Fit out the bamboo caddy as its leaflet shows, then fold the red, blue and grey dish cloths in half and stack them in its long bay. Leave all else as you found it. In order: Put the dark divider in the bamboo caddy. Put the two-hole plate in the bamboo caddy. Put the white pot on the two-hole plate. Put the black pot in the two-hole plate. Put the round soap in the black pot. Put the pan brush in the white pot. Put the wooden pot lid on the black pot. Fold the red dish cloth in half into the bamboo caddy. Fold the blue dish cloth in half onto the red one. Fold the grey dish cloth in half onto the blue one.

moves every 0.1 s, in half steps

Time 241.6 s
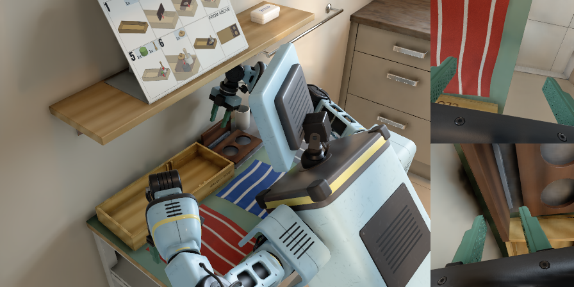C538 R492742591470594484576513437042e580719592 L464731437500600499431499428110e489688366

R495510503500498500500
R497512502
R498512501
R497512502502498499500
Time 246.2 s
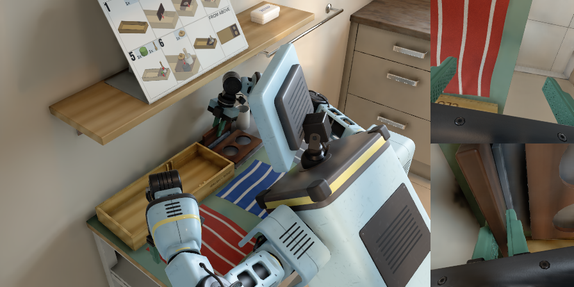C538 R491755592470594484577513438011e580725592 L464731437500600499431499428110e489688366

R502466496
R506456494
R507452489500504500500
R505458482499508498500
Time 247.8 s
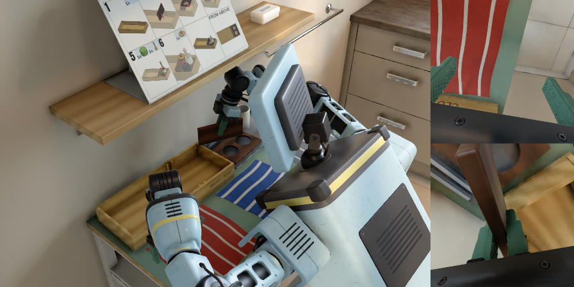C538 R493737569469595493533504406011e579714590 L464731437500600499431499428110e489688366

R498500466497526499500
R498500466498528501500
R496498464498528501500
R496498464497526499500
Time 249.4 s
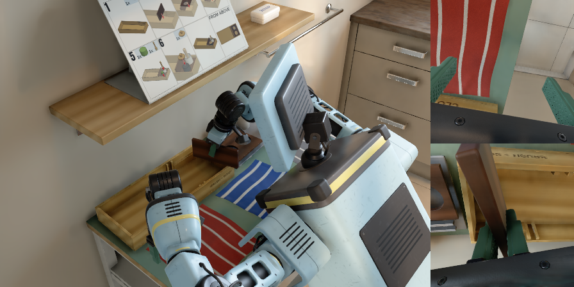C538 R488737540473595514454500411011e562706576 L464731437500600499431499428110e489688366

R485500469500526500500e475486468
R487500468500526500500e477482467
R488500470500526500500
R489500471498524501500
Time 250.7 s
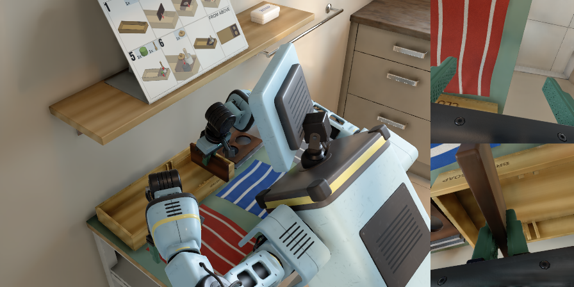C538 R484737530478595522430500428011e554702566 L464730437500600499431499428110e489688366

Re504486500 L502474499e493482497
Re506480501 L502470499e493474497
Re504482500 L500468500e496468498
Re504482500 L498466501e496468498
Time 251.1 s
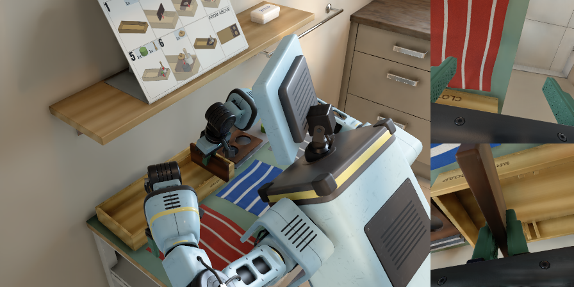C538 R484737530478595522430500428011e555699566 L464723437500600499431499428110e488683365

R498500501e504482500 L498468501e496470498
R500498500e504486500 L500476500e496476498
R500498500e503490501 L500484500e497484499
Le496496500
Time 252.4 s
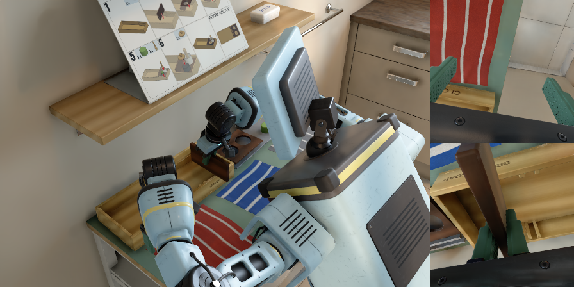C538 R484737530478595521430500428011e556696566 L462718435500600499431499428110e485677363

R516498518 B500513500
R516498518 B500513499
R514500515 B500511499
R511500510 B500508500
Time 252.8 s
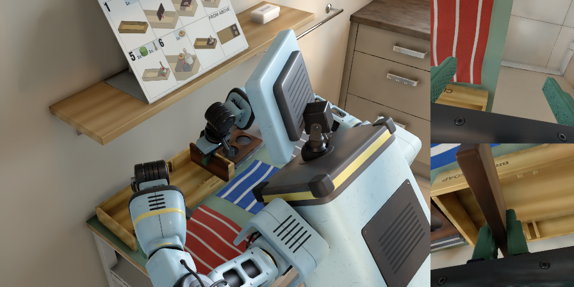C538 R484737530478595522430500428011e555696566 L458718432500600499431499428110e481677360

R507498507
hold
hold
R500500500
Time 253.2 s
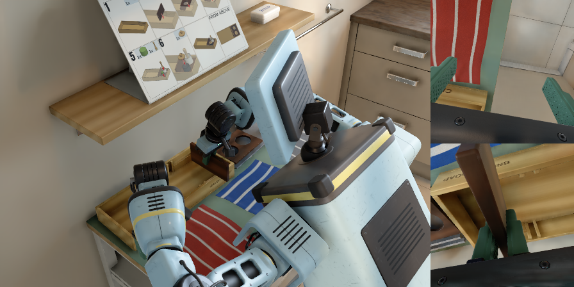C538 R484737530478595521430500428011e556696566 L458718431500600499431499428110e480677359

hold
hold
hold
R496500500
R489500502
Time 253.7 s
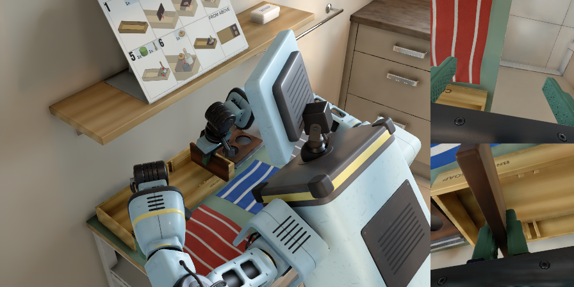C538 R484737530478595521430500428011e555696566 L458718431500600499431499428110e480677359

R479502504
R470502505
R463502505
R461502506501498502500
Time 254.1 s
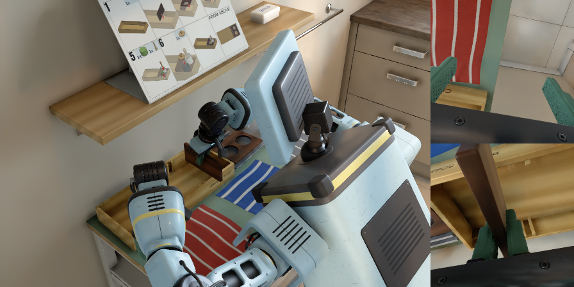C538 R478738531478595521430500428011e552697563 L458718431500600499431499428110e480677359

R459502507
R459502507
R459502507
R461504506
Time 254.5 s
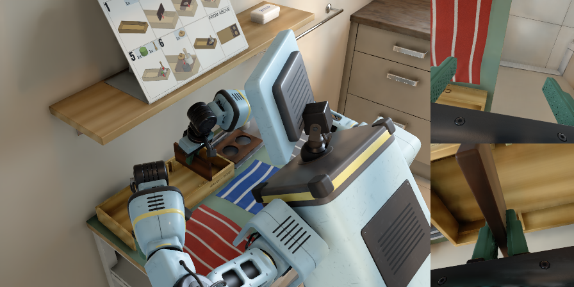C538 R469738533478595521431500428011e548698558 L458718431500600499431499428110e480677359

R467506504
R474510504501498502500
R485510502
R494510502
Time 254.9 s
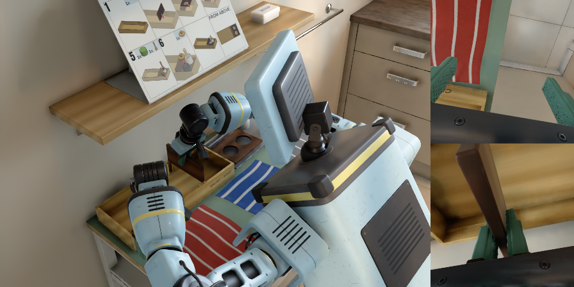C538 R463740533477595522431500427011e545699554 L458718431500600499431499428110e480677359

hold
R500502500
hold
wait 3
R503498501
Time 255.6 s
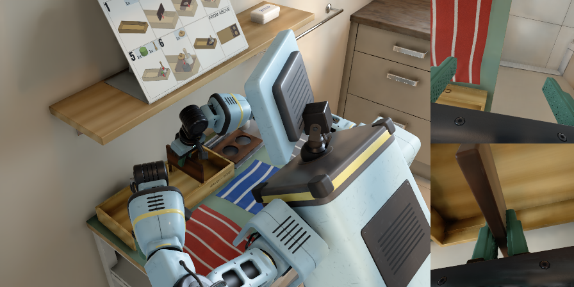C538 R463741534477595522431500427011e545700554 L458718431500600499431499428110e480677359

hold
hold
hold
R498500501
R496502500
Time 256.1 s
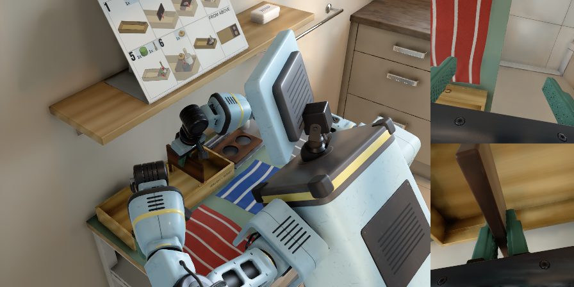C538 R463741534477595522431500427011e545700554 L458718431500600499431499428110e480677359

R496504500501502502500
hold
R500504500
R500504500
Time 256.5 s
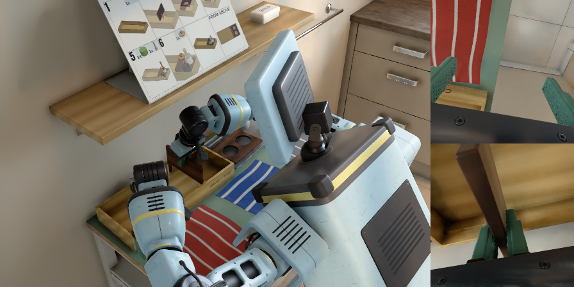C538 R463742534476595522431500428011e545700554 L458718431500600499431499428110e480677359

R500506500
R500506500
R500508500
R500508500
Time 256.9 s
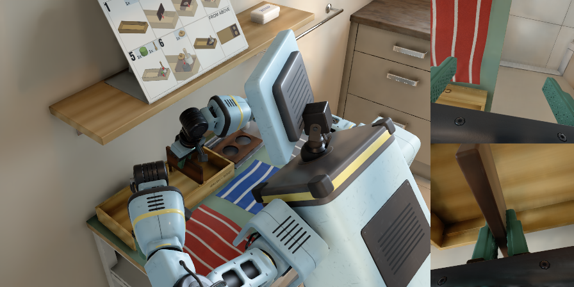C538 R463743534476594522431500428011e545701554 L458718431500600499431499428110e480677359

R500510500
R500510500
R500512500e500498500
R500510500
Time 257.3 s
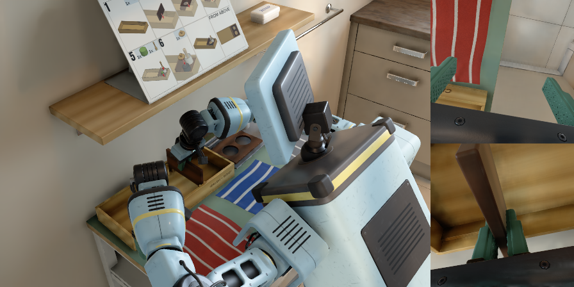C538 R463746534476595522431500428011e545702555 L458718431500600499431499428110e480677359

R500510500
R500512500
R500512500
R500510500
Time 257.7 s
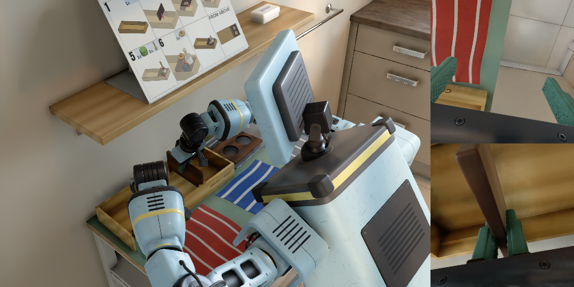C538 R463748534476595522431500428011e545703555 L458718431500600499431499428110e480677359

R500510500
R500510500
R500512500
R500512500
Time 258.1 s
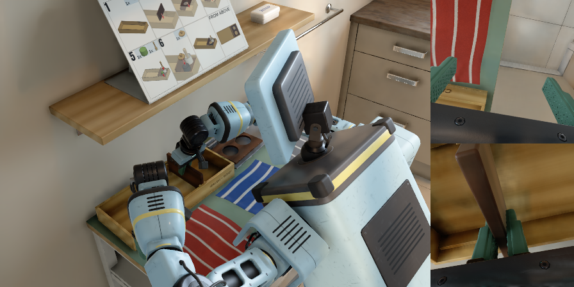C538 R463751534476595522431500428011e545704555 L458718431500600499431499428110e480677359

R500512500
R500510500
R500510500
R500510500
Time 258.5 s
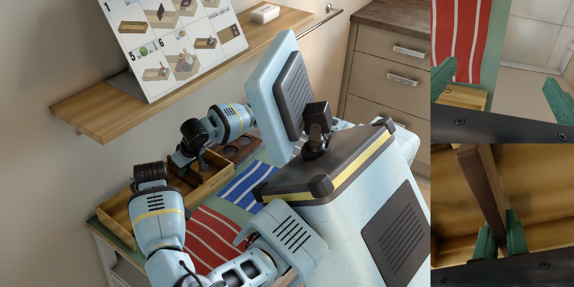C538 R463753534476595522431500428011e545705555 L458718431500600499431499428110e480677359

R500508500
R500508500
R500508500
R500508500
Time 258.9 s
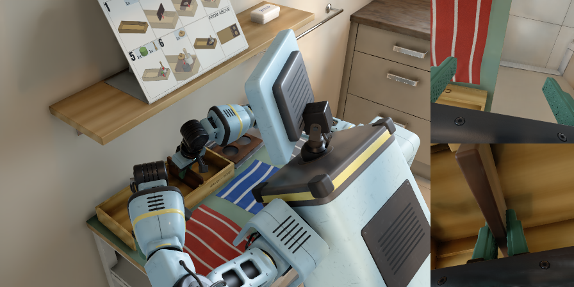C538 R463754534476595522431500428011e545706556 L458718431500600499431499428110e480677359

R500498500
R500498500
hold
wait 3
R500502500
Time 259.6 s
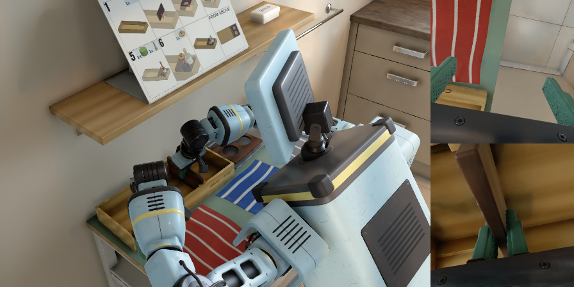C538 R463754534476595522431500428011e545706556 L458718431500600499431499428110e480677359

R500504500500500500510
R500504500500500500504
hold
hold
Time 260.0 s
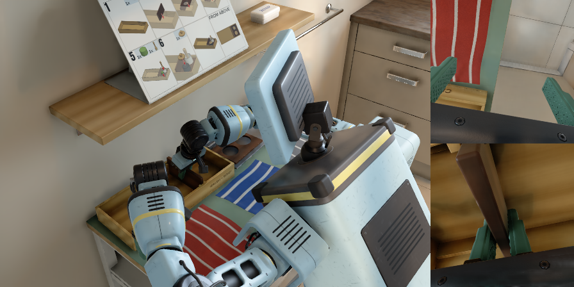C538 R463755534476595522431500428015e545707556 L458718431500600499431499428110e480677359

R500500500502500499520
hold
hold
hold
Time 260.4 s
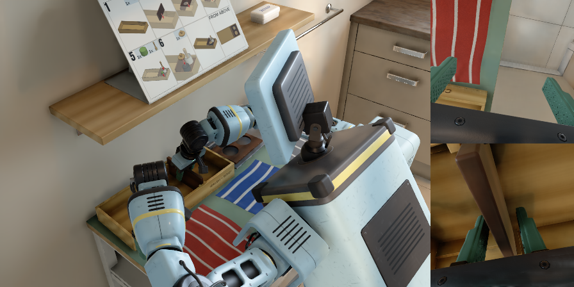C538 R463755534477595523431501428035e545707555 L458718431500600499431499428110e480677359

hold
hold
R502488499
R503474498497498499500
R506454498
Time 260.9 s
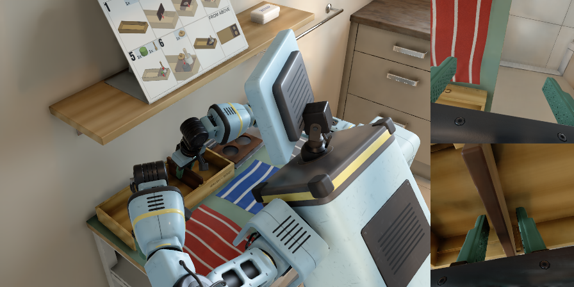C538 R463751533477595521432500427035e545705555 L458718431500600499431499428110e480677359

R512440500498498497500
R519440507497498495500
R529454520496498493500
R542474537493498493500e528484537
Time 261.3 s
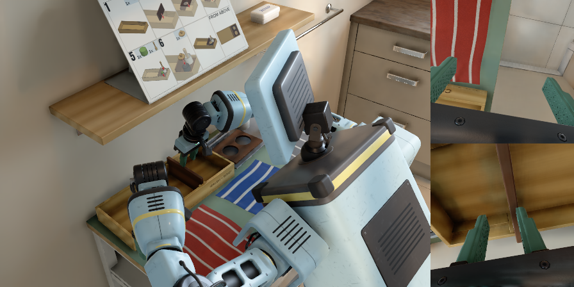C538 R468740536480596519433500426035e547700557 L458718431500600499431499428110e480677359

R553492547493498493500
R558500554493498493500
R559502555493498493500
R559502555494498490500
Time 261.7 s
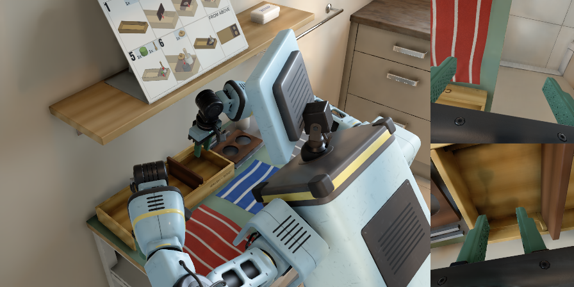C538 R481740548485598514434500425035e557701569 L458718431500600499431499428110e480677359

R559502555494498490500e549506544
R556504555493498493500e554506544
R557508556493498493500e554508541
R557512556495498492500e551510536
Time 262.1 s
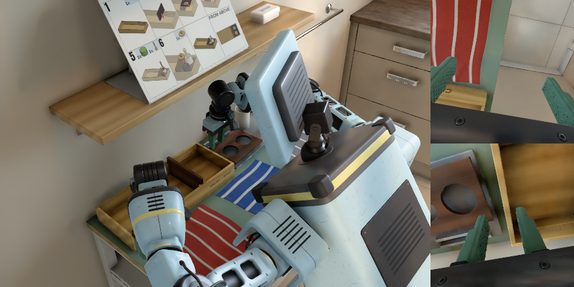C538 R493741559490599508435500424035e568702578 L458718431500600499431499428110e480677359

R556514555494498490500e548512531
R556518555492498491500e547516529
R556518555493496493500e551516529
R553520554495496492500e548512524
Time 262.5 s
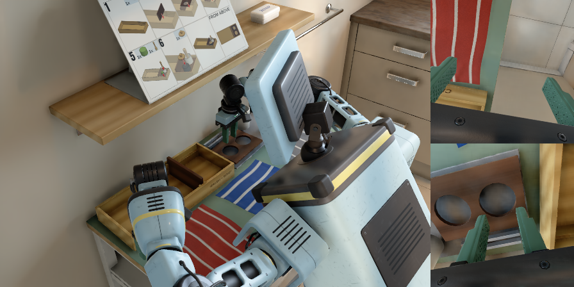C538 R505745571496600503437500423035e579705585 L458718431500600499431499428110e480677359

R548518550495498492500
R537512536496498493500
R524510523
R511504510499500498500
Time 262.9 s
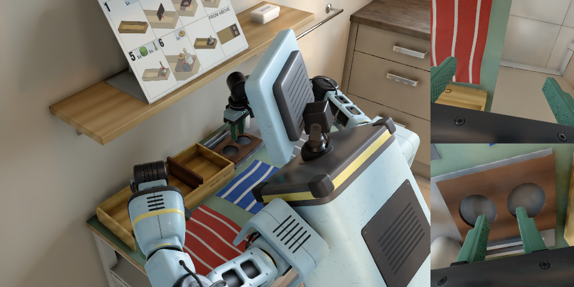C538 R512747577500600500438500422035e587707588 L458718431500600499431499428110e480677359

hold
hold
hold
R498504501
R498508504
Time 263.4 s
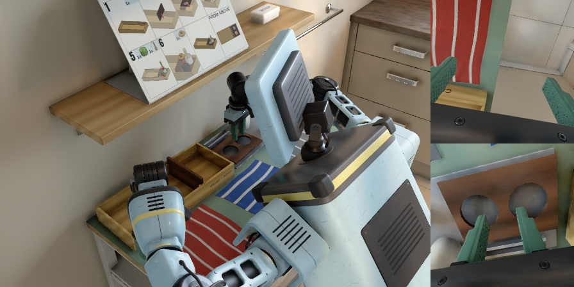C538 R512748578500600500437500422035e587708588 L458718431500600499431499428110e480677359

R497510502
R497510502
R498512501
R499512503
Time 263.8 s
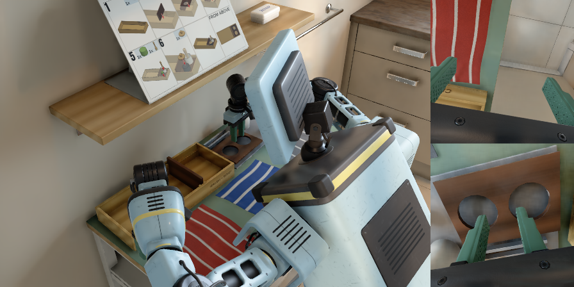C538 R512750578500600500437500422035e587709588 L458718431500600499431499428110e480677359

R498512504
R497510502
R497510502
R497512502
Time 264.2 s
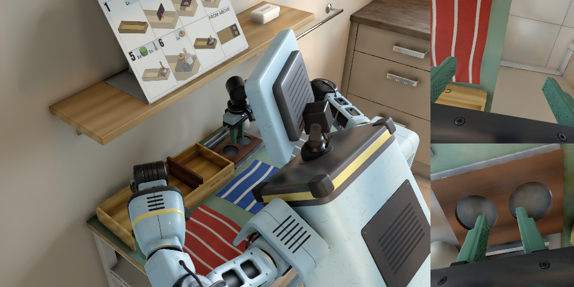C538 R511752579500600500437500422035e586710588 L458718431500600499431499428110e480677359

R498512501
R498512501
R499510503
R498512501
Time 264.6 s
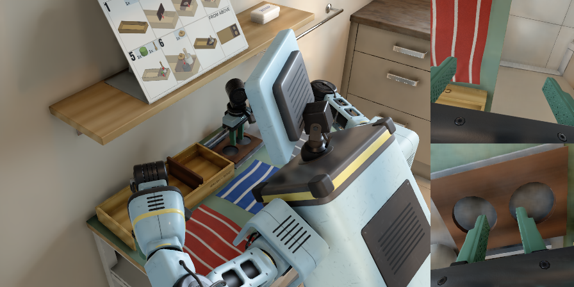C538 R511755579500600500437500422035e586711588 L458718431500600499431499428110e480677359

R498512501
R498512501
R498510501
R500510500
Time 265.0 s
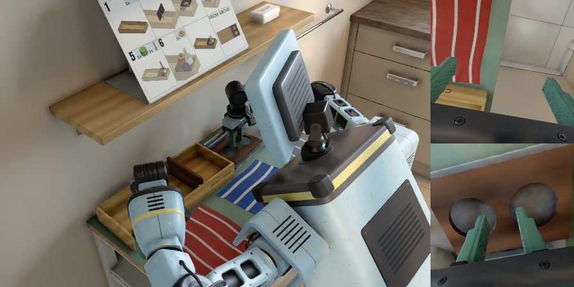C538 R510757579500600500437500422035e586713588 L458718431500600499431499428110e480677359

R500512500
R501512502
R500512500
R500512500
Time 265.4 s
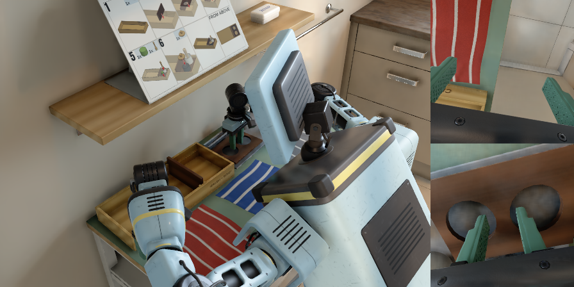C538 R510760579500600500437500422035e586714588 L458718431500600499431499428110e480677359

R500512500
R500510500
R500508500
R500506500
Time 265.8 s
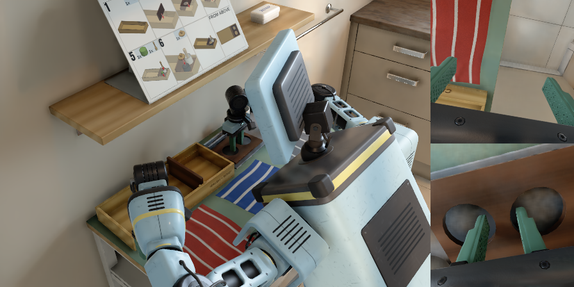C538 R510762579500600500437500422035e586715588 L458718431500600499431499428110e480677359

hold
hold
hold
R500500500500500500492
hold
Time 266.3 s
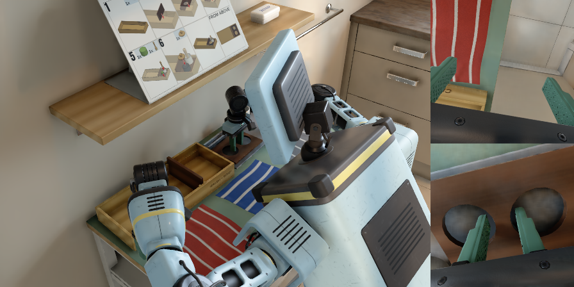C538 R510762579500600500437500422027e587715588 L458718431500600499431499428110e480677359

hold
hold
R500500500500500500494
hold
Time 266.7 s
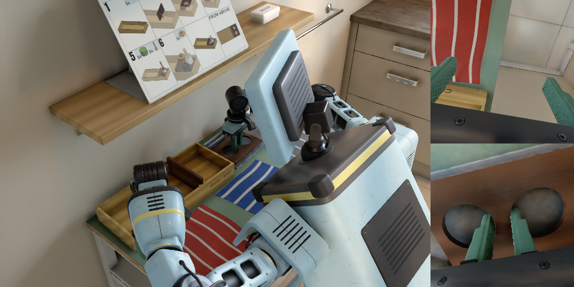C538 R510762579500600500437500422021e587715588 L458718431500600499431499428110e480677359

hold
hold
R500500500500500500494
hold
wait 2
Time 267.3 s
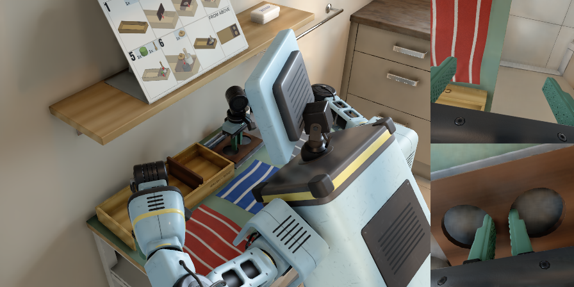C538 R510762579500600500437500422017e587715588 L458718431500600499431499428110e480677359

R500500500500500500491
hold
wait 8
R500492500
R500482500500498500500
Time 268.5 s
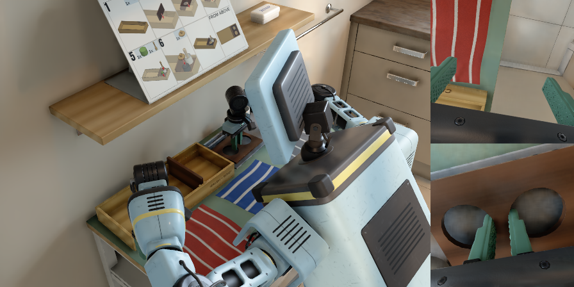C538 R510762579500600500437500422017e587715588 L458718431500600499431499428110e480677359

R499464498500496500500e497476499
R499452498500494500500
R498448497500494500500
R497452495500490500500
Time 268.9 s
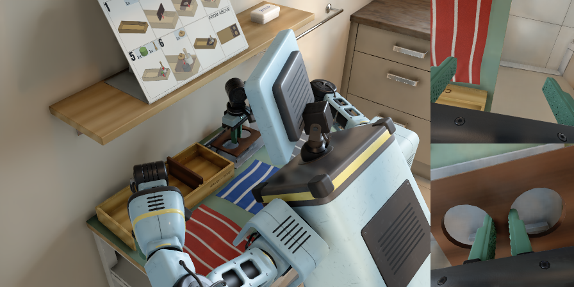C538 R510753579500600500440500420017e586710588 L458718431500600499431499428110e480677359

R492464491500484500500
R487478487500480500500
R485490484500476500500
R484494482500474500500
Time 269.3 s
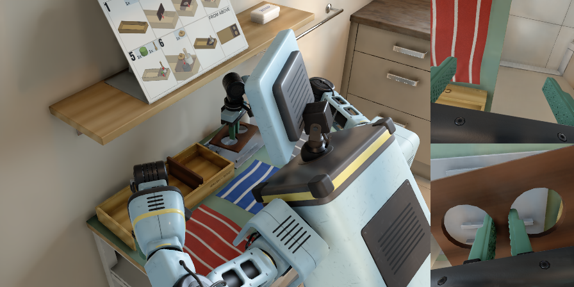C538 R508747577500600500450500413017e583708586 L458718431500600499431499428110e480677359

R484496482500472500500
R484496482500472500500
R482496483500472500500
R481496481500472500500
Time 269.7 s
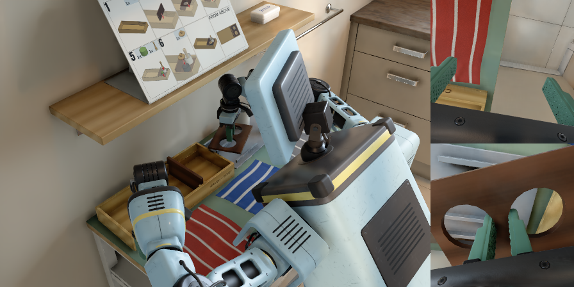C538 R504747573500600500472500404017e578707584 L458718431500600499431499428110e480677359

R481496481502472499500e481488488
R484496482501472502500
R484496482501474502500
R484496482500474500500
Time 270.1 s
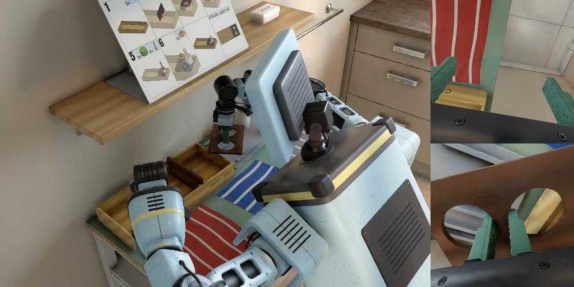C538 R501746570500600500490500401017e575706582 L458718431500600499431499428110e480677359

R482496483500472500500
R482496483500472500500
R483496480500472500500
R484494482500472500500
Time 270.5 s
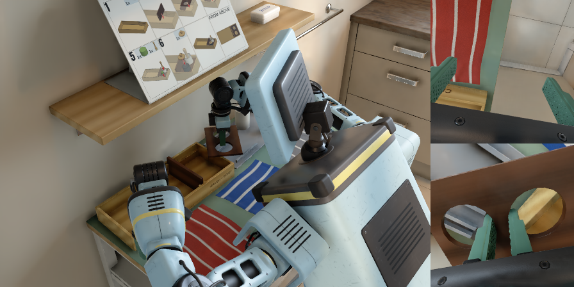C538 R497745565500600500513500401017e570706580 L458718431500600499431499428110e480677359

R484496482500472500500
R482496483500472500500
R481496481500472500500
R483496480500474500500
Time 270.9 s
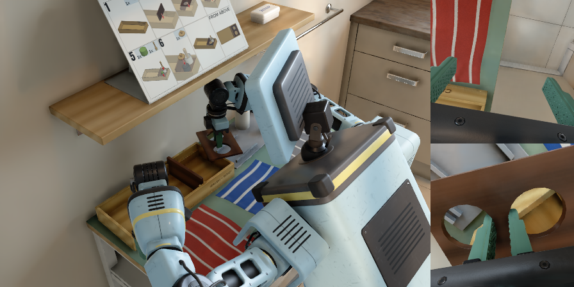C538 R493744561500600500534500406017e566705577 L458718431500600499431499428110e480677359

R484496482501474502500
R482496483501472502500
R482496483500472500500
R481496481502472499500
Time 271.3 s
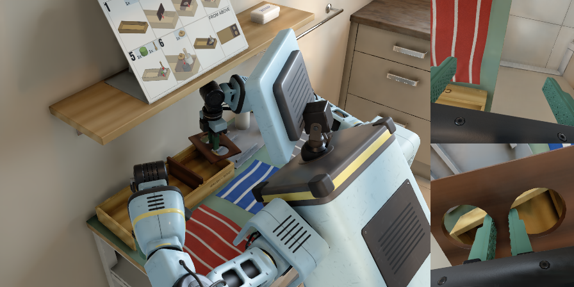C538 R489743558500600500552500415017e562705574 L458718431500600499431499428110e480677359

R478498476502474499500e474490478
R472502470500476500500e472490475
R466504465500480500500
R463508464500482500500
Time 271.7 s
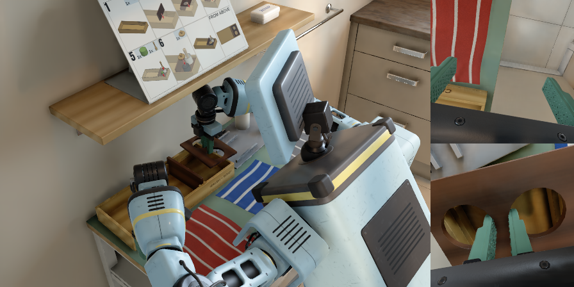C538 R483744552501600500566500425017e556703569 L458718431500600499431499428110e480677359

R468516468500484500500
R475522476501488502500
R485522488
R495520496
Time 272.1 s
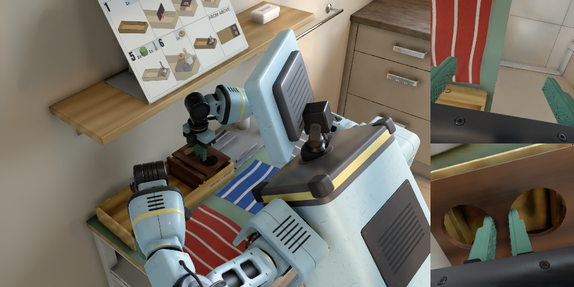C538 R477748546500600501573500431017e551705564 L458718431500600499431499428110e480677359

R500512500
hold
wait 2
R499500498
R500502496498500501500
